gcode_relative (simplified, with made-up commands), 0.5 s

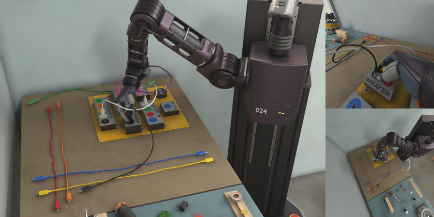R 180 -460 48, 47 44 -77, 69 -72 1, 0, tips 14 31 103, 15 49 105, 5 38 52, -8 36 47, -18 35 43. Base. Camera 1254 -65 829, -81 -21 -55, -24 97 -1

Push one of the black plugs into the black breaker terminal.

G91 G1 X-0.1 Y2.1 Z-0.7 A0.5 B-0.1 C-19.2 S0.0
